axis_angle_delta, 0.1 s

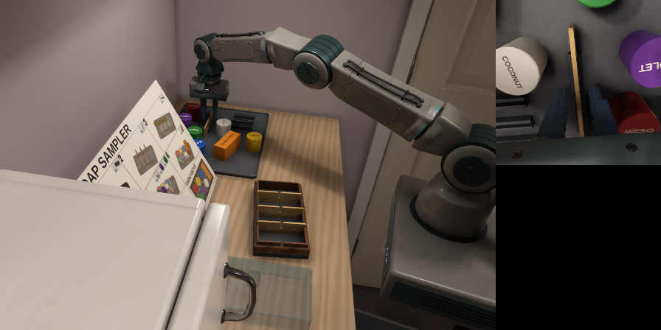R 747 -219 893, 2 -7 -100, 98 21 0, 22. Camera 286 812 1521, 24 -78 -58, -94 -34 7

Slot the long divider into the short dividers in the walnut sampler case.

position: 0.0 0.1 -0.9; rotation: 0.22 -0.97 -0.03 0.1
